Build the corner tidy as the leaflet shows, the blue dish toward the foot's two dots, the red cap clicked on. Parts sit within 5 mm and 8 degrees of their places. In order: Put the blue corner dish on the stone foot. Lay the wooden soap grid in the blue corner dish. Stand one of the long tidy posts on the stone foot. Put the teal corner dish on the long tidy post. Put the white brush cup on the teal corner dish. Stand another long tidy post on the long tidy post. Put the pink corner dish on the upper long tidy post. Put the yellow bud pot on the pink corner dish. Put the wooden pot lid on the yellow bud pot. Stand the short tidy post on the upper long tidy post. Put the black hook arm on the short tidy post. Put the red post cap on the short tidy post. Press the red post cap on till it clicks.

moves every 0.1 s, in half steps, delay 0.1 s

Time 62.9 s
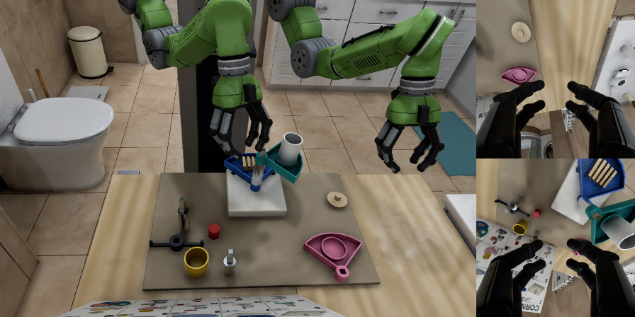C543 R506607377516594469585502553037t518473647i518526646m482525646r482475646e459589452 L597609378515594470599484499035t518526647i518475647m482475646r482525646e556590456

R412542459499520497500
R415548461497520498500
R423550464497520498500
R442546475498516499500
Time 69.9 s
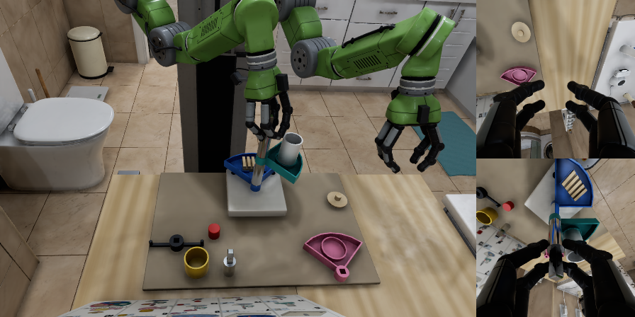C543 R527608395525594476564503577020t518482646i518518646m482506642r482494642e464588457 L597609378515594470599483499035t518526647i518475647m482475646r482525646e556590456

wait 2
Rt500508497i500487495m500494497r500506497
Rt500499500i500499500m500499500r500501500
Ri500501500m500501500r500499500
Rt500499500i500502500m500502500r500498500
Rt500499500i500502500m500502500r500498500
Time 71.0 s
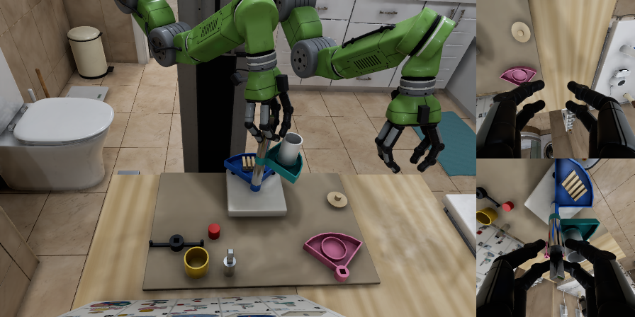C543 R527608395525594476564503577037t518473646i518526647m482517644r482483644e464588457 L597609378515594470599484499035t518526647i518475647m482475646r482525646e556590456

Ri500502500m500510502r500490502
hold
Rm500503501r500497501
hold
hold
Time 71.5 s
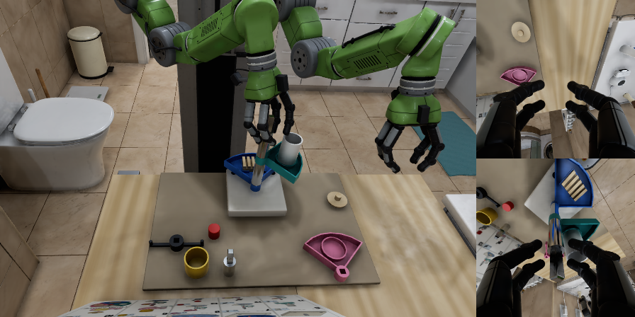C543 R527608396525594476564503577040t518472646i518528647m482527646r482473646e464588457 L597609378515594470599484499035t518526647i518475647m482475646r482525646e556590456

R497478501 L492498494501506498500t500499500i500501500m500501500r500499500
R497454501 L486500485504514501500
R499430502 L478502475507524500500
R494416501500502500500 L473502469509530501500
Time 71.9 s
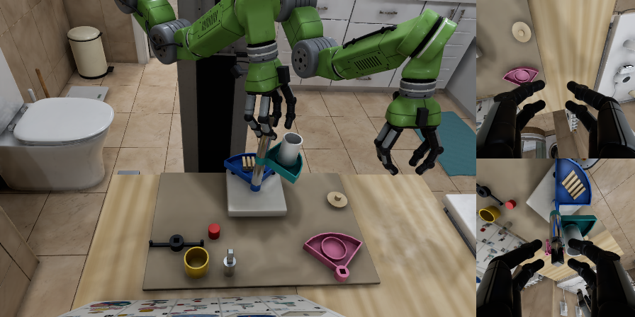C543 R527597395525594476564503577040t518472646i518528647m482528646r482472646e466584455 L593609374511595472598484485033t518525647i518475647m482476646r482524646e557588453

R472416491500508500500 L469502467509534501500
R447426478502516501500 L466502465508536503500
R427448469502520501500 L466504465508536503500
R412466462501522503500 L467504463507536505500
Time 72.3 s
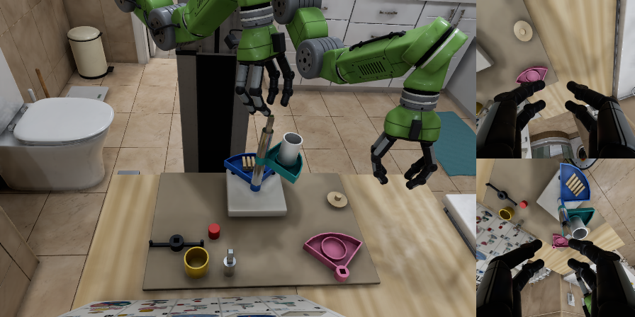C543 R518584391522594474571503570040t518472646i518528647m482528646r482472646e464573453 L587611367504597476592487462033t518525647i518476647m482476646r482524646e558585445

R407480458501522503500e464466499 L466504465507536505500e505492479
R406488457501522503500e467474499 L469504464505536503500
R405492459501522503500 L469506464504536505500
R405496459501522503500 L469508464503536507500
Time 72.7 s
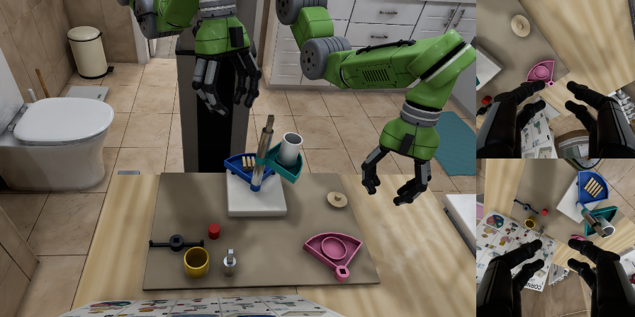C543 R497582381517595472581503558040t518472646i518528647m482528646r482472646e457569453 L581612359494598481578493438033t518525647i518476647m482476646r482524646e559581438

R406498457499522502500 L471508465503536507500
R406502457499522502500 L469508467503536507500
R405502459498522503500 L468508466501536506500
R405504459498522503500 L469510464498536506500
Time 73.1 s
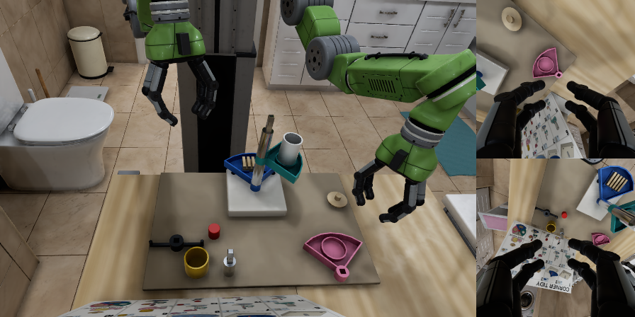C543 R477582371511595470590504544040t518472646i518528647m482528646r482472646e451568450 L574615351484598486559498419033t518525647i518476647m482476646r482524646e560576430

R407508458496522502500 L471514465497534508500
R409512459497522501500 L471516468499534509500
R418512463497520501500 L474518470497534508500
R428514470496518502500 L476522471497534508500
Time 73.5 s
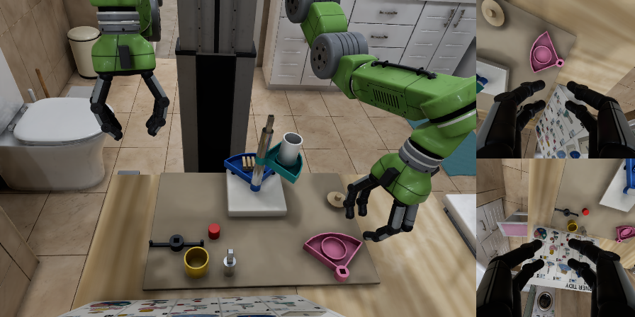C543 R458584362506594467595504530040t518472646i518528647m482528646r482472646e446570445 L568619343475596491536500407033t518525647i518476647m482476646r482524646e560571422

R450516480498514503500 L482522480495528507500
R471514490499508502500 L490516490497520505500
R488508499 L496512499498512503500
R496500502497502501500 L499508502496506502500
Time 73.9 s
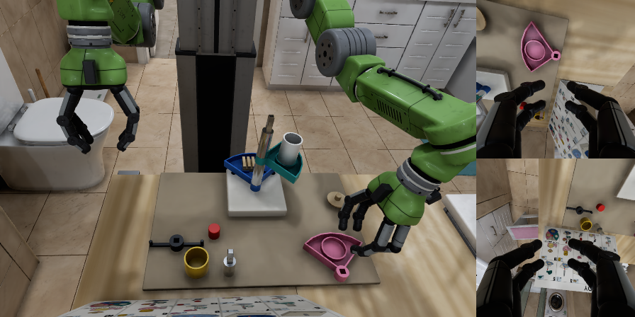C543 R450587358503594466597505523040t518472646i518528647m482528646r482472646e444572444 L565623340470595494520500402033t518525647i518476647m482476646r482524646e561567418

L499504504497502501500
L498500503
L499498502500500500500
L499498502
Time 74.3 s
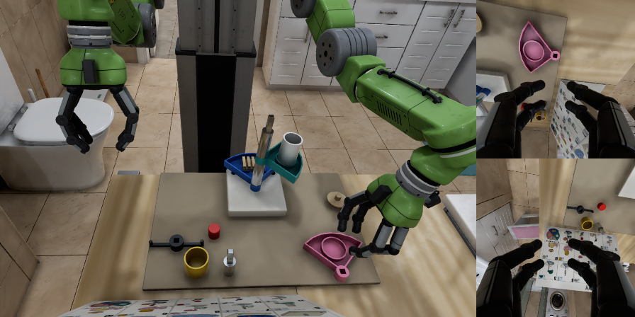C543 R450587358502594466597506522040t518472646i518528647m482528646r482472646e444572444 L565624340470595494519500402033t518525647i518476647m482476646r482524646e561568418

hold
R501500503e500504493 L498498503e499502497
R501508503e500512493 L499506504e499510497
R501522503e501524496 L499522504e499524497
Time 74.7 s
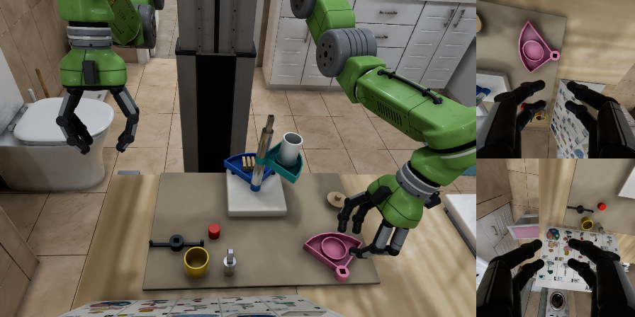C543 R450588358502594466597506522040t518472646i518528647m482528646r482472646e445573444 L565625340470595494519500402033t518525647i518476647m482476646r482524646e561569418

R499538502e501538496 L498536503e499534497
R498550503e499548497 L498548503e499540497
R499550502e499548497 L499550502e499540497
R499548502e499546497 L499546502e499542497
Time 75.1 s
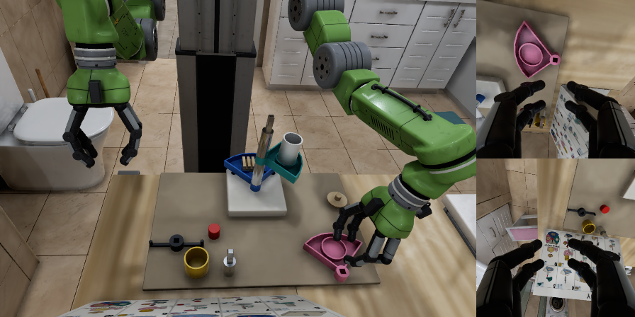C543 R450600358502594466597506522040t518472646i518528647m482528646r482472646e444583444 L565636340469595494519500402033t518525647i518476647m482476646r482524646e561578418

R498542503e499544497 L501542503e499542497
R499542504e499542497 L499540504e499540497
R501534503e501538496 L499534504e499538497
R499522502e500528493 L498520503e501530496
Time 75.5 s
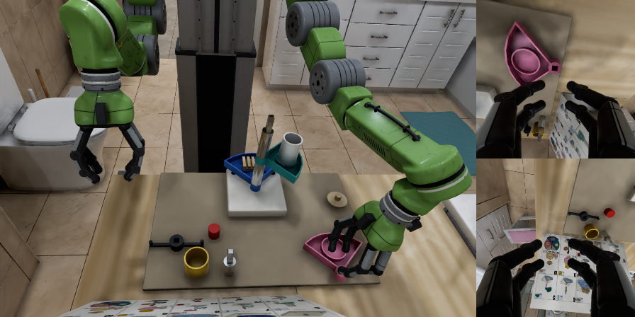C543 R450607358502594466597506522040t518472646i518528647m482528646r482472646e445592444 L565644340470595494519500402033t518525647i518476647m482476646r482524646e561587418

hold
hold
hold
R499500504
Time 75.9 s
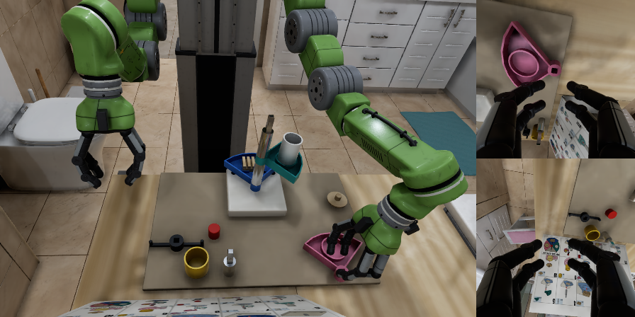C543 R450608358502594465597506522040t518472646i518528647m482528646r482472646e444593443 L565644340470595494519500402033t518525647i518476647m482476646r482524646e561589418

hold
L499504502
L499516504
L498530506
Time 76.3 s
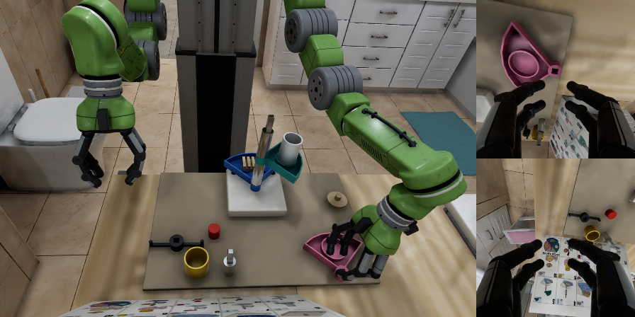C543 R450608358502594466597506522040t518472646i518528647m482528646r482472646e445593444 L565647340469595494519500402033t518525647i518476647m482476646r482524646e561589418

L498542506
L498542503
L499534504
L501522503500500500500
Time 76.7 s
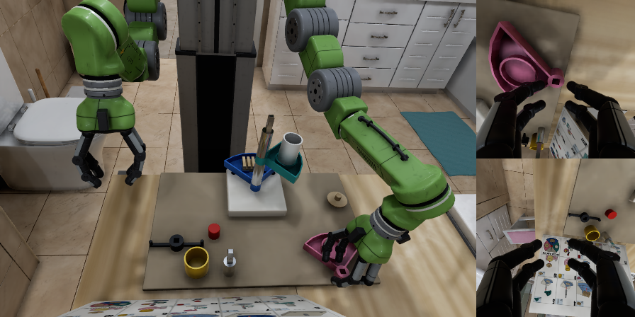C543 R450608358502594465597506522040t518472646i518528647m482528646r482472646e445593444 L565656340469595494518500402033t518525647i518476647m482476646r482524646e561591418

L499516502
L499508502
hold
L498502506i500498500
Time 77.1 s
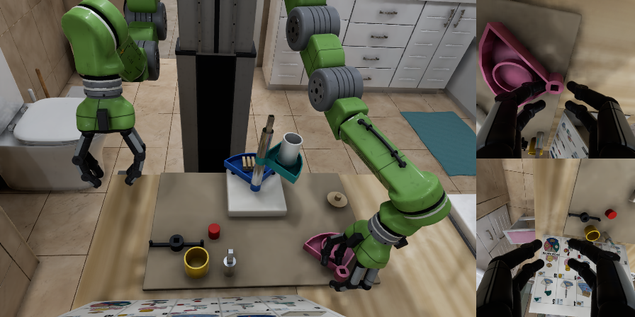C543 R450608358502594465597506522040t518472646i518528647m482528646r482472646e445593444 L565657340469595494518500402031t518525647i518478646m482476646r482524646e562590417

Li500497500
hold
Lt500495500i500498501m500504500r500495500
Lt500490500m500510500r500490500
Lt500496498i500505499m500506498r500494498
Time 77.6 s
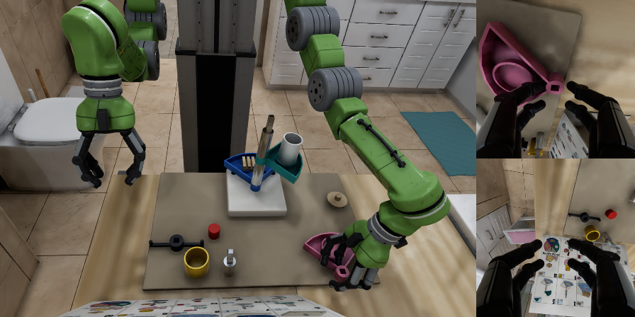C543 R450608358502594466597506522040t518472646i518528647m482528646r482472646e445593444 L565657340469595494519500402028t518522647i518478646m482477646r482522646e561590417

Lt501491496i500516495m500515494r500486494
Lt501485492i500528488m500522488r500478488
Lt500482492i500529487m500523488r500477488
L501494503t500478491i500530486m500518491r500481491
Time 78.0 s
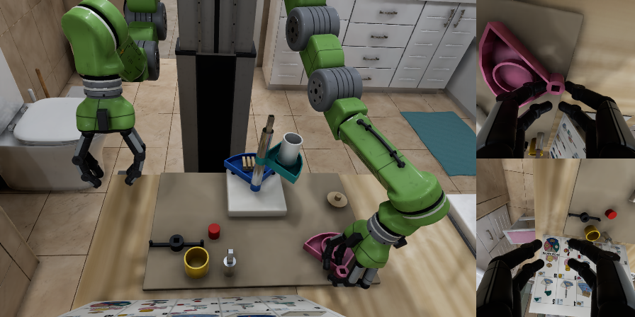C543 R450608358502594465597506522040t518472646i518528647m482528646r482472646e445593444 L565657340469595495518500402021t519519645i518481645m482494640r482506640e561590418

L501486503t500484494i500523491m500508498r500492498
L499472502t500490497i500513496m500499502r500501502
L498460503t500491498
L498460503
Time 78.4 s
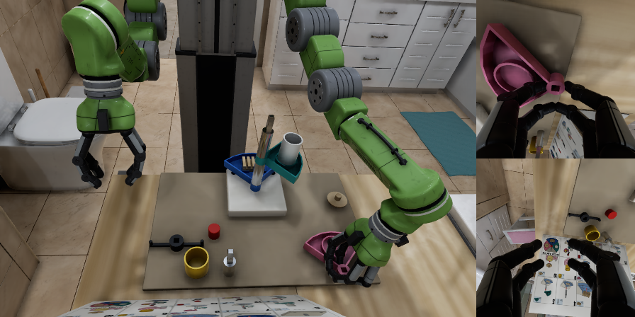C543 R450608358502594466597506522040t518472646i518528647m482528646r482472646e445593444 L565653340469595494519500402022t518519646i518481646m482493642r482507642e561590418

L498478503t500490496i500516494m500502499r500497499
Lt500491497i500515496m500501500r500499500
hold
Li500515495
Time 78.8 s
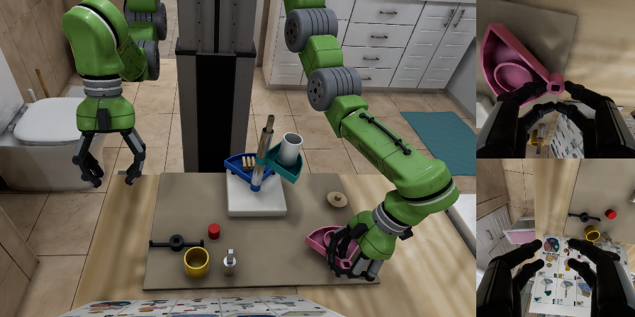C543 R450608358502594465597506522040t518472646i518528647m482528646r482472646e445593444 L565650340469595494519500402022t518519646i518480646m482493642r482507642e561590418

R499496502 L501494503
R498486503e501486496 L499484504e499486497
R499470504e501472496 L498470503e499470497
R499458504e501460496 L498456503e499456497
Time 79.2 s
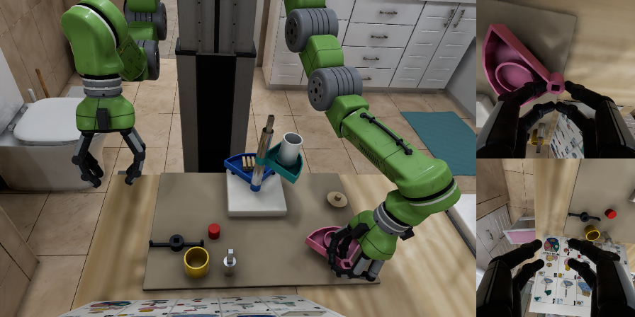C543 R450605358502594466597506522040t518472646i518528647m482528646r482472646e445590444 L565647340469595494519500402022t518519646i518481646m482493642r482507642e561587418

R499448502e500450493 L499446504e501452496
R499446502e500448493 L499444504e501452496
R499452502e501454496 L498452503e501452496
R501456503e501456496 L498454503e501450496
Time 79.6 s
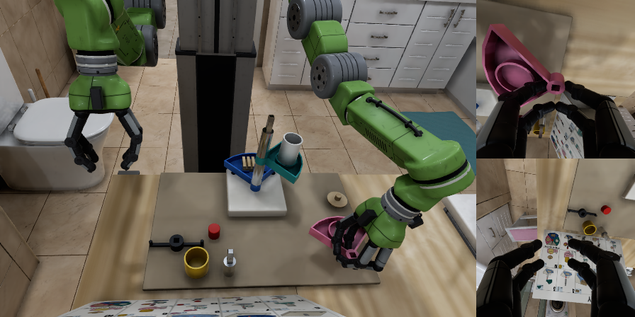C543 R450596358502594465597506522040t518472646i518528647m482528646r482472646e445580443 L565637340469595494519500402022t518519646i518481646m482493642r482507642e561578418

R499456504e499456497 L498454503e501450496
R498454503e499456497 L498454503e501452496
R498456503e501456496 L499456504e501454496
R499458502e501458496 L499456504e501454496
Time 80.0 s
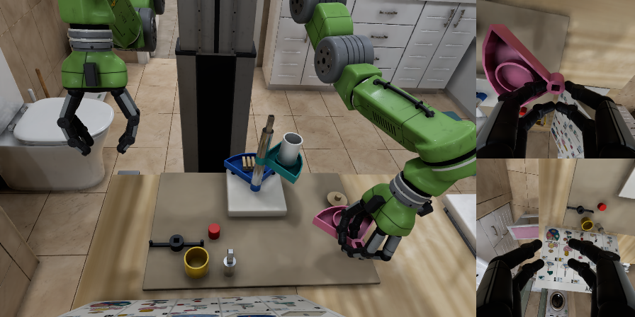C543 R450586358502594465597506522040t518472646i518528647m482528646r482472646e445571443 L565628340469595494519500402022t518519646i518481646m482493642r482507642e561568418

R501466503e499464497 L499464504e501454496
R501478503e501476498 L498478503e501464496
hold
Li501515494
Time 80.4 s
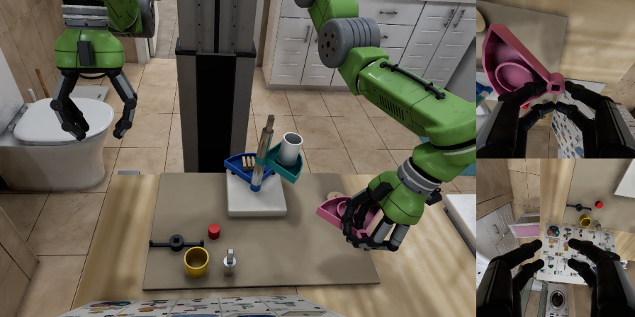C543 R451580358502594466597506522040t518472646i518528647m482528646r482472646e445565444 L565622340469595494519500402022t518519646i518481646m482493642r482507642e561562418

Li501515494
Li501515494
R498498503 Li501515494
L499492504501498498500i501515494
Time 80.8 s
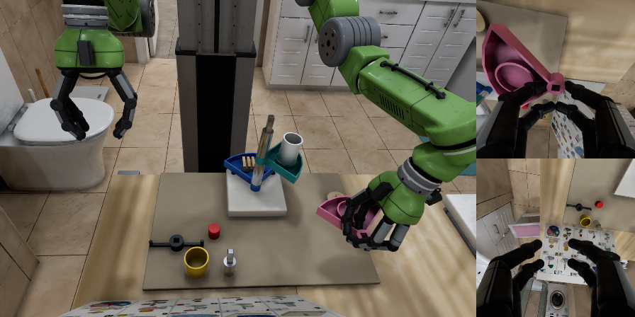C543 R451580358502594466597506522040t518472646i518528647m482528646r482472646e445565444 L565622340469595494519500402022t518519646i518481646m482493642r482507642e561562418

L498482506501492498500i502515494
L494468508501486498500i502515494
L491458513502478497500i502515494
L486452520504472498500t500489497i502516494m500503499r500497499
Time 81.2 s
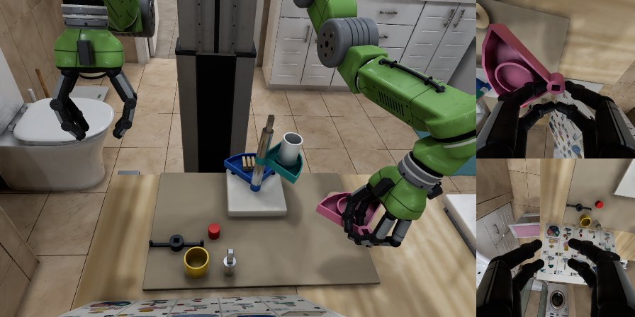C543 R450580358502594466597506522040t518472646i518528647m482528646r482472646e445565444 L564618341471595493526500403022t518519646i518481646m482493642r482507642e560564421

L479448527506468499500t500487495i502520492m500506497r500494497
L475446533506466499500t500485494i502523490m500509496r500491496
L471448538504464498500t500483492i502526488m500511494r500489494
L469452542504464498500t500481492i502529486m500513493r500486493
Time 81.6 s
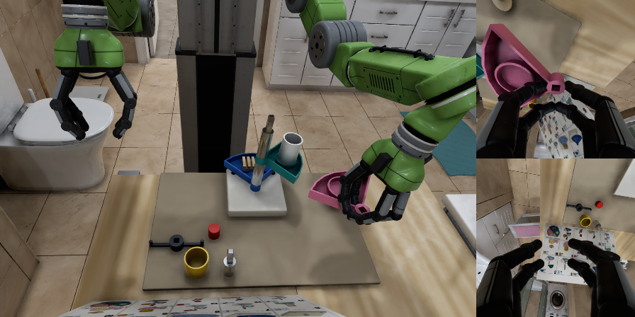C543 R450580358502594466597506522040t518472646i518528647m482528646r482472646e445565444 L559606348476596487552502415021t518519646i518481646m482494642r482506642e556568427

L468456543506466499500t500479490i502532483m500516491r500484491
L469460544504464501500t500479491i502532483
L467462545504464501500i502532484
L465464547504464501500i502531484
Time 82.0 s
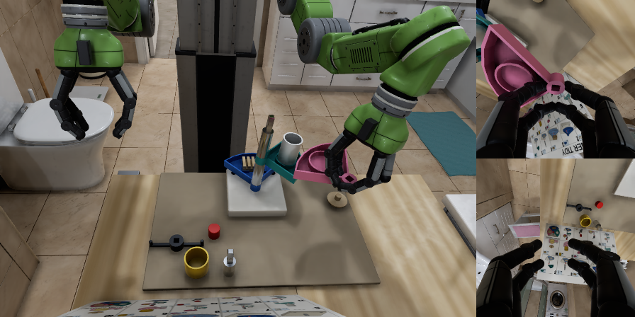C543 R450580358502594466597506522040t518472646i518528647m482528646r482472646e445565443 L553597357481597483573503432021t518518646i518481646m482494641r482505641e551569436

L465466547504466501500i502531484
L464468548503466502500i502531484
L463470550503464502500i502531484
L462472552501464503500i502532484
